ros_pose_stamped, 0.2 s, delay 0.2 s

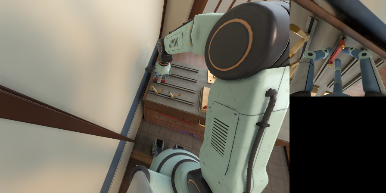R 445 250 56, 0 0 -100, 100 0 0, 31, tips 0 -24 147, 20 12 146, -20 12 146. Base. Camera 30 228 641, 40 12 -91, 30 -95 0
pose: {position: {x: 0.4449, y: 0.2500, z: 0.0561}, orientation: {x: 0.707, y: 0.707, z: 0.000, w: 0.001}}
gripper: {position: 0.0314}
thumb: {thumb_x: 0.0000, thumb_y: -0.0241, thumb_z: 0.1467}
index: {index_x: 0.0205, index_y: 0.0119, index_z: 0.1463}
middle: {middle_x: -0.0201, middle_y: 0.0119, middle_z: 0.1464}
base: {forward: 0.0000, left: 0.0000, turn_left: 0.000}

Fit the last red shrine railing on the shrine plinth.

pose: {position: {x: 0.4448, y: 0.2500, z: 0.0563}, orientation: {x: 0.707, y: 0.707, z: 0.000, w: 0.001}}
gripper: {position: 0.0180}
thumb: {thumb_x: 0.0000, thumb_y: -0.0156, thumb_z: 0.1467}
index: {index_x: 0.0142, index_y: 0.0087, index_z: 0.1463}
middle: {middle_x: -0.0138, middle_y: 0.0077, middle_z: 0.1465}
base: {forward: 0.0000, left: -0.0001, turn_left: 0.000}
